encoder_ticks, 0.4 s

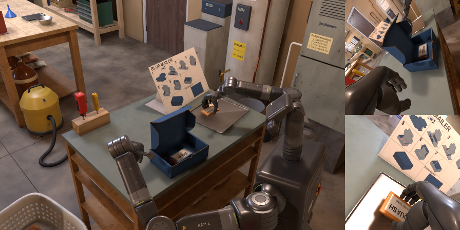R joints 105 66 -91 89 70 -63 37, 600 -420 915, 2 0 -100, 98 -17 2, 54, tips 16 12 124, 21 80 125, 4 80 125, -12 79 122, -28 76 109. L joints 87 47 -45 81 100 -88 -38, 566 244 1008, 9 -8 -99, -35 93 -11, 24, tips 15 -27 125, 21 -66 126, 4 -66 126, -13 -67 122, -28 -69 109. Torso joints 192. Base. Camera -87 936 1874, 48 -68 -55, -81 -58 2
3247,2800,1009,3060,2849,1330,2473,54,16,12,124,21,80,125,4,80,125,-12,79,122,-28,76,109,3033,2585,1538,2964,3186,1045,1619,24,15,-27,125,21,-66,126,4,-66,126,-13,-67,122,-28,-69,109,192,0,0,2048

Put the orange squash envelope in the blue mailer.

3285,2792,1023,3048,2873,1287,2452,39,16,25,123,20,76,124,4,75,124,-12,77,121,-28,77,109,3033,2584,1538,2963,3186,1045,1619,24,15,-27,125,21,-66,126,4,-67,126,-13,-67,122,-28,-69,109,192,0,0,2048
